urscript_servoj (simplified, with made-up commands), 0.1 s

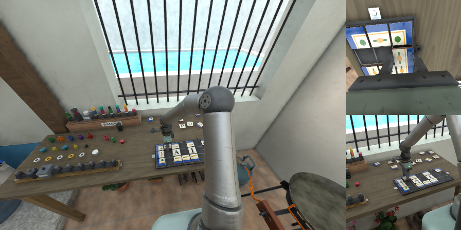R joints 13 38 32 110 -29 41 -53, 515 103 40, 0 0 -100, 100 0 0, 49. Torso joints 500. Camera 18 138 703, 77 -11 -63, -14 -99 0
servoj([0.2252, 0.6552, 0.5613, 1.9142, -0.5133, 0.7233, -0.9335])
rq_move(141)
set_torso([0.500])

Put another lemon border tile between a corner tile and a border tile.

servoj([0.2187, 0.6647, 0.5531, 1.9139, -0.5191, 0.7142, -0.9268])
rq_move(167)
